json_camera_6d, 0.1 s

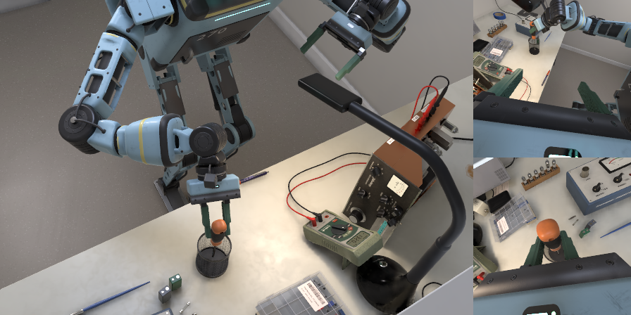R -43 165 1231, 9 98 16, -97 12 -22, 33. L 213 -240 1363, -69 72 -1, -66 -63 42, 110. Camera 1259, 10 -59 -80
{"right": {"position": [-0.043, 0.165, 1.231], "rotation": [0.239, 0.133, -0.962, -0.967, 0.124, -0.223], "gripper": 0.033}, "left": {"position": [0.213, -0.240, 1.363], "rotation": [-0.298, -0.292, -0.909, -0.658, -0.627, 0.417], "gripper": 0.110}}

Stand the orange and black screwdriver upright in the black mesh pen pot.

{"right": {"position": [-0.043, 0.165, 1.232], "rotation": [0.239, 0.133, -0.962, -0.967, 0.124, -0.223], "gripper": 0.023}, "left": {"position": [0.213, -0.240, 1.364], "rotation": [-0.298, -0.292, -0.909, -0.658, -0.627, 0.417], "gripper": 0.110}}
